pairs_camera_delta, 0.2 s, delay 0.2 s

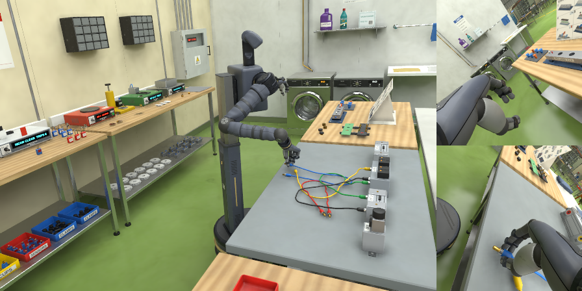R 392 99 1897, 8 94 33, 68 -29 67, 10, tips 15 32 124, 24 57 125, 7 58 125, -10 40 59, -21 40 53. L 519 -412 2690, 35 79 51, -61 60 -51, 33, tips 15 -23 124, 23 -71 125, 6 -70 126, -10 -40 66, -21 -39 59. Base. Camera 778, -8 -94 -33

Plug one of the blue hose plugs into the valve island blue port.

R: position x=+31 y=-53 z=-67 rotation rx=-0.1 ry=+14.8 rz=+3.0 grip=-10 thumb thumb_x=+3 thumb_y=+29 thumb_z=-12 index index_x=-3 index_y=-14 index_z=-6 middle middle_x=-1 middle_y=-14 middle_z=-7 ring ring_x=-1 ring_y=+2 ring_z=-3 little little_x=+0 little_y=+1 little_z=-1 | L: position x=+0 y=+0 z=+0 grip=-1 thumb thumb_x=+0 thumb_y=+0 thumb_z=+0 index index_x=+0 index_y=+0 index_z=+0 middle middle_x=+0 middle_y=+0 middle_z=+0 ring ring_x=+0 ring_y=+0 ring_z=+0 little little_x=+0 little_y=+0 little_z=-1 | base forward=+0 left=+0 turn_left=+0.0
